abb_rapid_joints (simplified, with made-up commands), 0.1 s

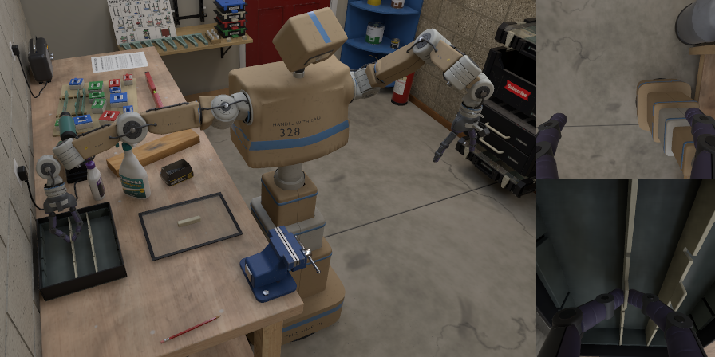R joints 52 98 -119 28 7 70 2, 118 -833 929, 40 1 -91, -1 100 0, 0, tips 0 -8 145, 0 7 146. L joints 142 20 -146 67 -83 55 -154, 440 357 1148, 0 0 -100, 0 -100 0, 126, tips 0 75 146, 0 -74 147. Torso joints 500. Base. Camera 1239 -678 1965, -70 33 -63, 41 91 2
T_ROB_R: MoveAbsJ [52.1,97.8,-119.4,27.5,6.6,69.8,1.7], v10, fine, tool0;
T_ROB_R: g_MoveTo 0.0;
T_ROB_R: Set_thumb [0.0,-7.9,144.9];
T_ROB_R: Set_index [0.0,6.9,146.0];
T_ROB_L: MoveAbsJ [141.9,19.8,-145.7,67.3,-83.3,54.9,-153.5], v10, fine, tool0;
T_ROB_L: g_MoveTo 126.1;
T_ROB_L: Set_thumb [0.0,74.5,146.0];
T_ROB_L: Set_index [0.0,-74.1,146.5];
Set_torso [500.3];
Set_base [0.0,0.0,0.0];

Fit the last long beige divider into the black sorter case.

T_ROB_R: MoveAbsJ [52.1,97.8,-119.5,27.6,6.5,69.7,1.7], v10, fine, tool0;
T_ROB_R: g_MoveTo 2.5;
T_ROB_R: Set_thumb [0.0,-10.9,144.9];
T_ROB_R: Set_index [0.0,9.9,146.0];
T_ROB_L: MoveAbsJ [141.9,19.7,-145.8,67.3,-83.3,54.9,-153.5], v10, fine, tool0;
